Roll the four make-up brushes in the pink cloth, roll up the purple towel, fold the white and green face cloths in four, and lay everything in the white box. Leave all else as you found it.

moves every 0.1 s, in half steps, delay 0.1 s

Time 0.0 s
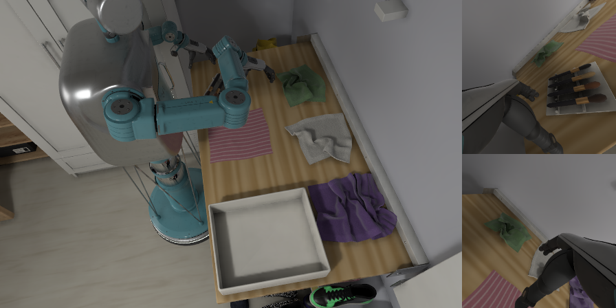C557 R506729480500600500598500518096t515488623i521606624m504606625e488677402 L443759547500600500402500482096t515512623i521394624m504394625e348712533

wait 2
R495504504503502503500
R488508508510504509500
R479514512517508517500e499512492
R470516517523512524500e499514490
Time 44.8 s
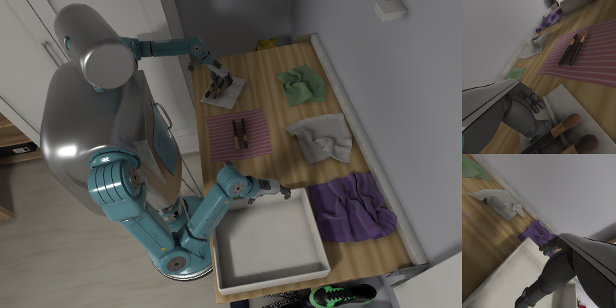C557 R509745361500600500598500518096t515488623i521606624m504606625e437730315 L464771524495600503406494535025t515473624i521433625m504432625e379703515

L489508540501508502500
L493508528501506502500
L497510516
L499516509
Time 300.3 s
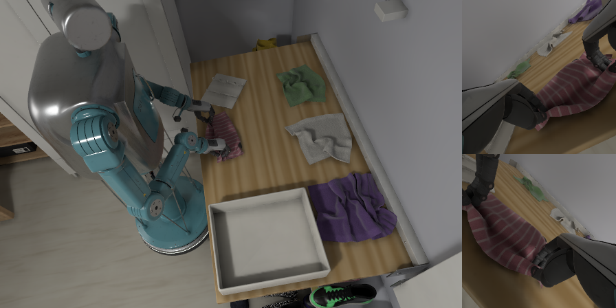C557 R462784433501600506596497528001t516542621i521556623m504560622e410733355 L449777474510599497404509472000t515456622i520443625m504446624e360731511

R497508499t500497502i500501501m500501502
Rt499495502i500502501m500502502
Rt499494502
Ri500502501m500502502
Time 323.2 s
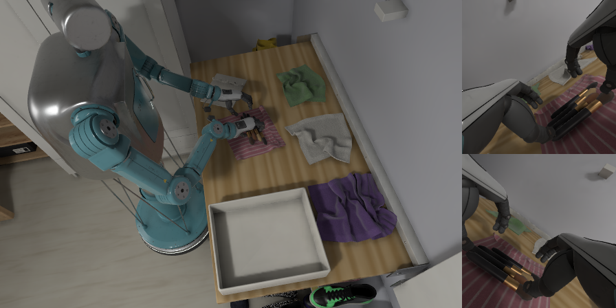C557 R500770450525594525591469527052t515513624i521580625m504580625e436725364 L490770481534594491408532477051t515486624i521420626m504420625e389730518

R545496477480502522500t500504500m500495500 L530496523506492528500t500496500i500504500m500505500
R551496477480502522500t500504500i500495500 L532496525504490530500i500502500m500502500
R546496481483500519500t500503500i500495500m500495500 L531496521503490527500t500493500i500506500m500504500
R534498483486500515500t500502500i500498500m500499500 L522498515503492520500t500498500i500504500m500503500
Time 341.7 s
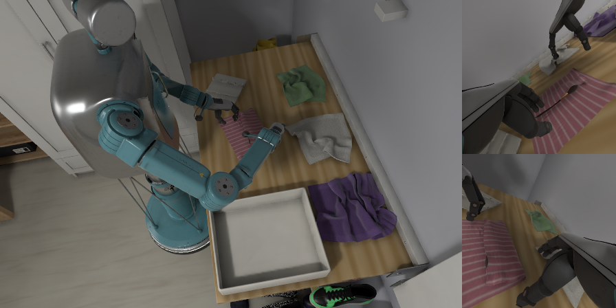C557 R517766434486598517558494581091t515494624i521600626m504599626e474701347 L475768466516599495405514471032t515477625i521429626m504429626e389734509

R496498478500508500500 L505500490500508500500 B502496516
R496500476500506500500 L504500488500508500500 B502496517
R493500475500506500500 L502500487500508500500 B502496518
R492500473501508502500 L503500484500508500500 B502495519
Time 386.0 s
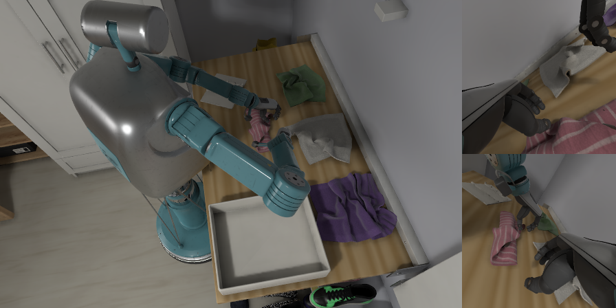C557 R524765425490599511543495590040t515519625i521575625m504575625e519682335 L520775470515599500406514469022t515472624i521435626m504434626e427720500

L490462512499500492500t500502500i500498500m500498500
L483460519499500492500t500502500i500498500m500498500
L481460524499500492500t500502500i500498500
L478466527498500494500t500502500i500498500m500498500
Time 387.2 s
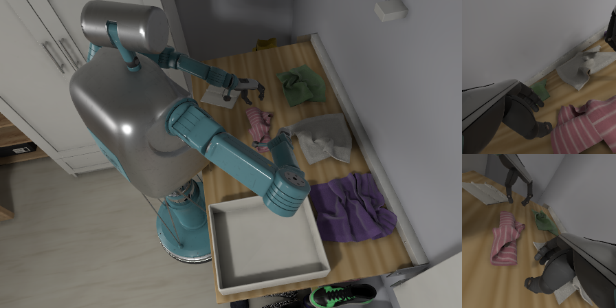C557 R524765425490599511543495590040t515519625i521575625m504575625e519682335 L501760487523597496408521467035t515478624i521428626m504428626e406719521

L434496541496498501500t500502500i500498500m500498500
L430496542496498501500
L428498543497498503500t501502500
L439498537
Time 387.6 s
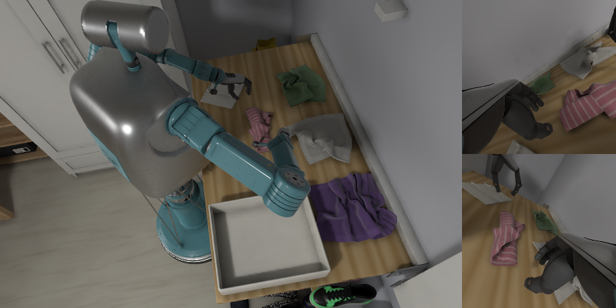C557 R524765425490599511543495590040t515519625i521575625m504575625e519682335 L487760495523597494408519465039t515480624i521426626m504426626e391717529

L454500527499500503500
L475500513499500503500
hold
L500500500
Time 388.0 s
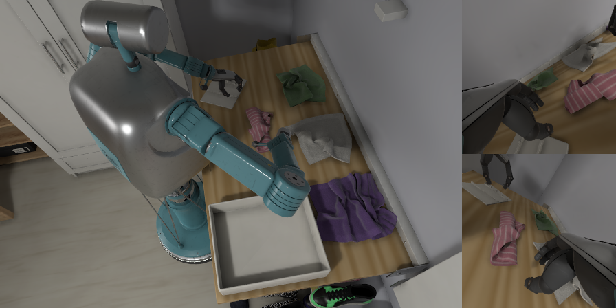C557 R524765425490599511543495590040t515519625i521575625m504575625e519682335 L480759499521597493408518464040t515481624i521426626m504426626e384715531

hold
hold
R490498508499494496500t500501500i500499500m500499500
R478496516498486494500t500502500i500498500m500498500
R466494529497478491500t500505499m500499500
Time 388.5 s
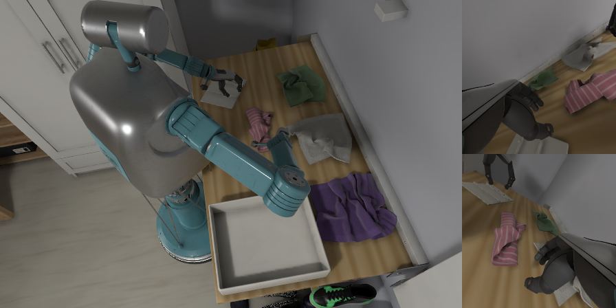C557 R522764427491599510538494592039t515520625i521574625m504574625e519683336 L480759499521598493408518464040t515481624i521426626m504426626e384715531

R459494534493474487500t500503500m500498500
R455496540493472486500t500503499i500499500m500499500
R455498540495472485500t500507499i500495500m500497500
R457498541497472486500t500501500i500499500m499500500
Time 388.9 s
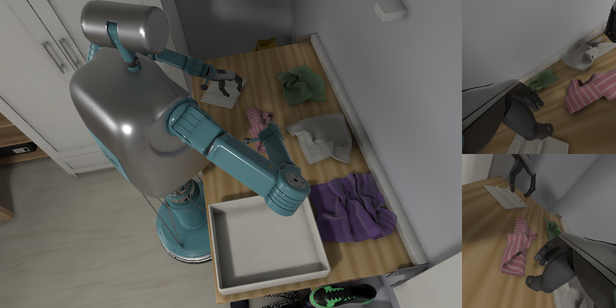C557 R514763434500600505519496598032t515525624i521571625m504572625e520692340 L480759499521598494408518464040t515481624i521426626m504426626e384715531

R457498541497472486500t500505499i500497499m500498499
R460500542497472486500t500497501i500501500m500499500
R462500543497474486500
R461504546499472485500e507544549
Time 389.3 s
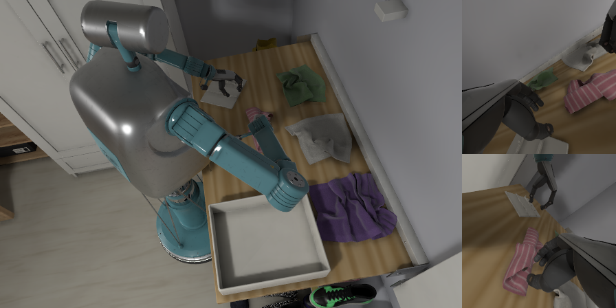C557 R506763443509600503499497600030t515525624i521570625m504570625e521702348 L480759499521598494408518464040t515481624i521426626m504426626e384715531

R459508551501470485500t500498500e507544555
R458512555501468485500
R459516557501468485500
R462520554502470487500
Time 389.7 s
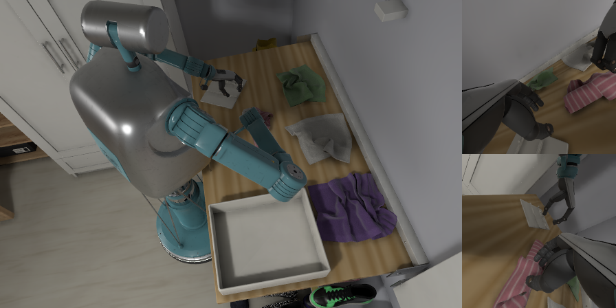C557 R497766454519598507476498597032t515523624i521571625m504570625e522712361 L480760499521598494408518464040t515481624i521426626m504426626e384715531

R466522546502474489500
R475522537503480490500
R482524528502486493500
R491524516501492497500
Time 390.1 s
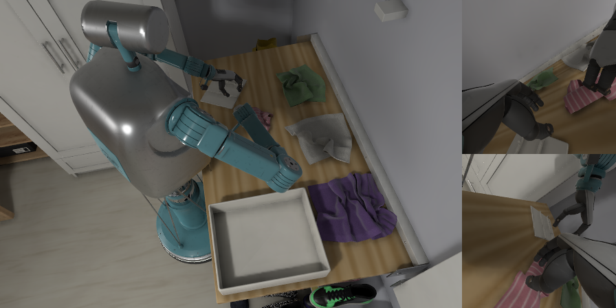C557 R492770462525596512462499592032t515523624i521571625m504570625e520718370 L480759499521598494408518464040t515481624i521426626m504426626e384715531

R498522505
R500524500
R502526499
R504528501
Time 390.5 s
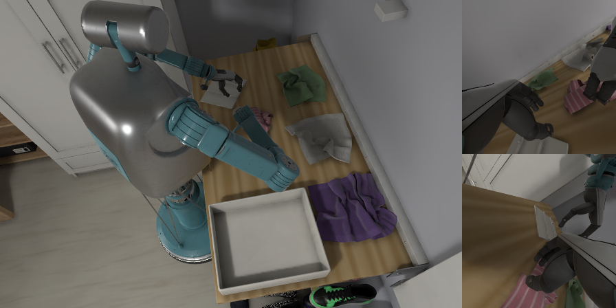C557 R492776463525596512460498592032t515523624i521571625m504570625e519720370 L480759499521598493408518464040t515481624i521426626m504426626e384715531

R507526502
R507522502
R507516502
R505510502
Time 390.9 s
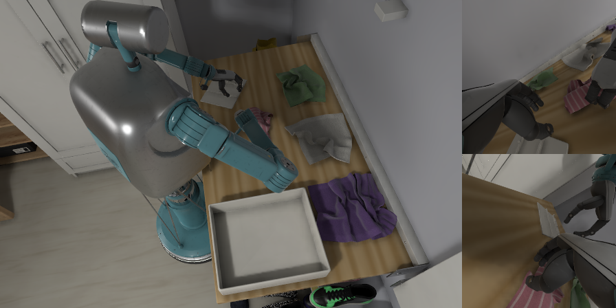C557 R493780463525596512460498592032t515523624i521571625m504570625e518721370 L480759499521598493408518464040t515481624i521426626m504426626e384715531

R503504501
hold
hold
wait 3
R503502501496498508500t500502500i500499500
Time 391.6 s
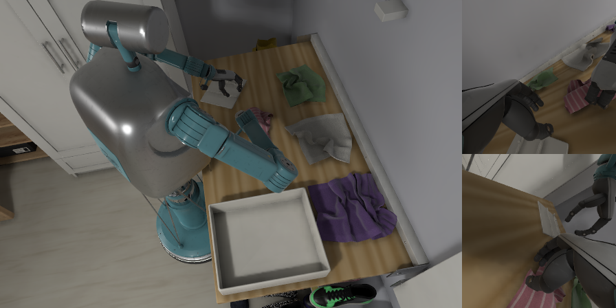C557 R493781464525596512461498592032t515523624i521571625m504570625e518721370 L480759499521598493408518464040t515481624i521426626m504426626e384715531

R507506502492496513500t500506499i500497500m500498500
R510506503490498514500t500501500i500499500m500499500
R507508502491498512500t500504500i500497500m500498500
R505508502496500508500t500498500i500501500m500501500
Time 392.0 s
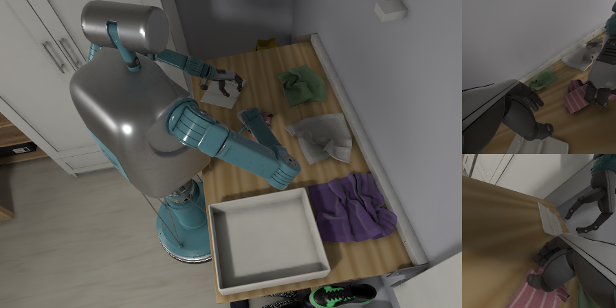C557 R495782464515599507459500591027t515527624i521568625m504569625e521718373 L480759499521598494408518464040t515481624i521426626m504426626e384715531

R505508502t500498500
R503508501m500501500
R502506499
Rt500504500i500497500m500499500
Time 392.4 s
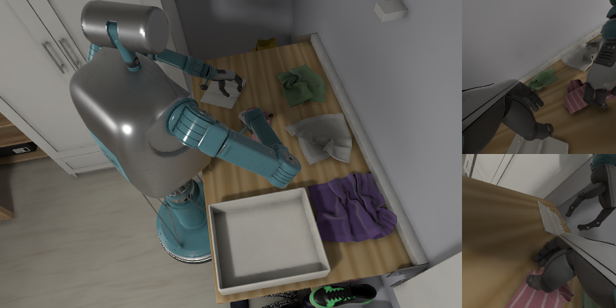C557 R495783464514599507459500591030t515525624i521570625m504570625e521718373 L480759499521598493408518464040t515481624i521426626m504426626e384715531

R503500497t500501500i500498500m500498500
R503500497t500501500i500499500m500499500
R503500497t501507499i500496499m500497500
R502500495503498501500t501513497i500492498m500496499
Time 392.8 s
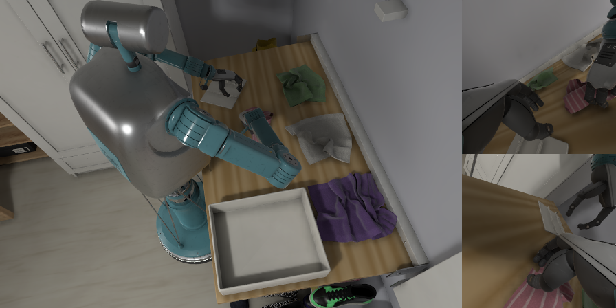C557 R496784463514599507459500591022t516529624i521566625m504567625e521718372 L480759499521598493408518464040t515481624i521426626m504426626e384715531

Rt500500501i500499500m500499500
R501500496t499500501i500499501m500496500
R501500496t499498502i500500502
R502500495t500502501i500497501m500496501
